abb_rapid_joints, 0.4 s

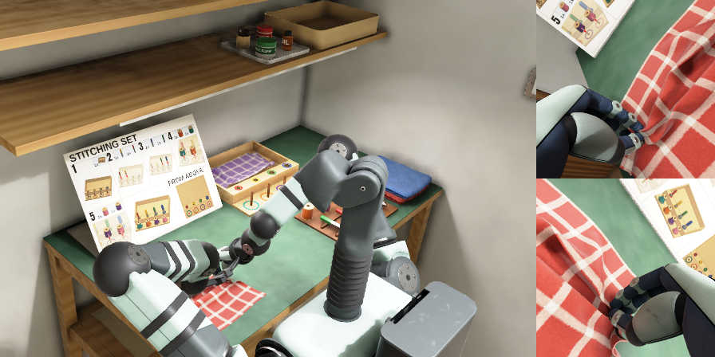R joints 138 13 46 125 49 13 15, 466 -91 12, 0 0 -100, 100 -2 0, 0, tips 14 36 101, 19 45 104, 5 42 101, -8 34 51. L joints 131 21 60 128 65 14 12, 451 89 25, 0 0 -100, -100 1 0, 0, tips 13 -34 103, 20 -44 105, 4 -42 104, -8 -36 47. Torso joints 564. Base. Camera -318 664 976, 56 -65 -51, -72 -69 7
T_ROB_R: MoveAbsJ [138.1,12.6,45.6,125.4,49.5,13.3,14.7], vmax, fine, tool0;
T_ROB_R: g_MoveTo 0.0;
T_ROB_R: Set_thumb [14.4,36.1,100.6];
T_ROB_R: Set_index [19.4,44.6,103.8];
T_ROB_R: Set_middle [4.8,42.1,101.5];
T_ROB_R: Set_ring [-8.5,33.7,50.8];
T_ROB_L: MoveAbsJ [130.8,20.9,60.3,127.8,64.7,14.1,12.2], vmax, fine, tool0;
T_ROB_L: g_MoveTo 0.0;
T_ROB_L: Set_thumb [13.2,-33.8,103.3];
T_ROB_L: Set_index [19.8,-43.9,105.3];
T_ROB_L: Set_middle [4.4,-42.5,104.2];
T_ROB_L: Set_ring [-8.3,-35.9,47.0];
Set_torso [563.8];
Set_base [0.0,0.0,0.0];

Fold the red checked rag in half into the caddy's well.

T_ROB_R: MoveAbsJ [138.3,12.6,45.7,125.3,49.5,12.8,14.7], vmax, fine, tool0;
T_ROB_R: Set_thumb [13.7,38.2,100.8];
T_ROB_R: Set_index [18.3,38.1,103.2];
T_ROB_R: Set_middle [4.7,40.8,102.1];
T_ROB_R: Set_ring [-8.5,34.7,48.8];
T_ROB_L: MoveAbsJ [130.9,20.9,60.3,127.8,64.7,14.1,12.2], vmax, fine, tool0;
T_ROB_L: Set_thumb [13.9,-42.8,99.8];
T_ROB_L: Set_index [18.5,-38.5,102.7];
T_ROB_L: Set_middle [4.3,-38.4,102.0];
T_ROB_L: Set_ring [-8.2,-36.0,46.9];
Set_base [0.1,-0.2,0.0];
